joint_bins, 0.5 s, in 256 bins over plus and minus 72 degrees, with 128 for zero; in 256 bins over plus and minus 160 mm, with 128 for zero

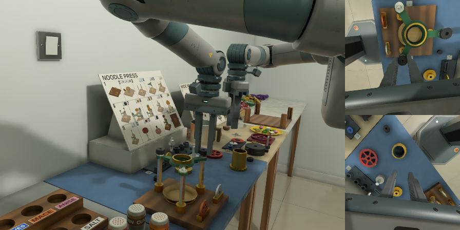R joints 79 52 -87 138 82 -91 49, 414 -222 190, 0 0 -100, -61 79 0, 32. L joints 100 17 -115 125 -95 66 -160, 427 33 161, 0 0 -100, 100 5 0, 26. Torso joints 785. Base. Camera 151 808 449, 44 -87 -22, -89 -46 5

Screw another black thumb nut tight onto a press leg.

128 128 128 128 128 128 128 63 128 128 128 129 127 129 140 82 128 128 128 128
